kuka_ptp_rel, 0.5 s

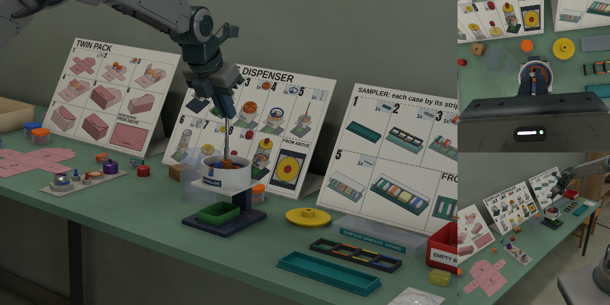R joints 48 46 64 97 132 -35 6, 689 -5 244, 49 22 -84, 42 -91 0, 7. Torso joints 520. Camera -6 -1369 623, 44 85 -29, 89 -45 3

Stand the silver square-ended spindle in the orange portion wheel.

PTP_REL {A1 -0.90, A2 0.86, A3 -2.13, A4 1.22, A5 -1.75, A6 2.53, A7 1.31}
GRIP(0.0)
